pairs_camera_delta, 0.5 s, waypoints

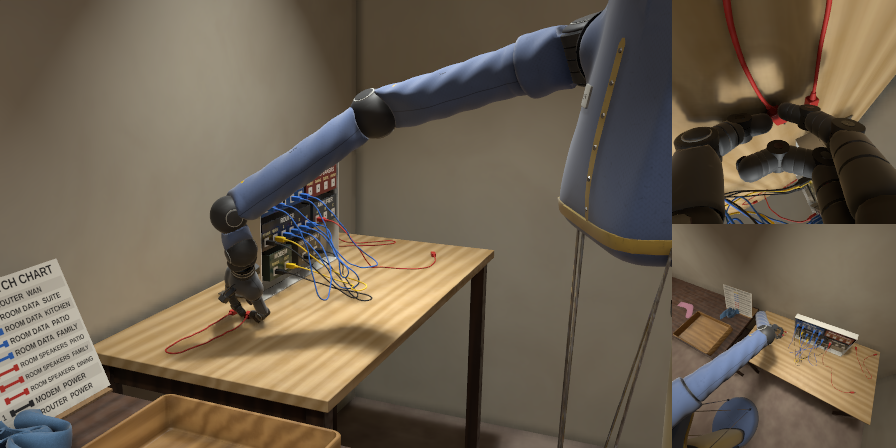R -234 223 2190, -3 61 79, -75 -54 38, 0, tips 0 -25 169, 15 2 172, -15 -25 119. Base. Camera 1573, 0 -97 -23

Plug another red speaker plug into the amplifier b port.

position x=-1 y=-11 z=-3 rotation rx=+0.7 ry=-2.0 rz=-1.5 thumb thumb_x=+0 thumb_y=+16 thumb_z=-5 index index_x=+0 index_y=-25 index_z=-17 middle middle_x=+0 middle_y=+0 middle_z=+0 | base forward=+0 left=+0 turn_left=+0.0
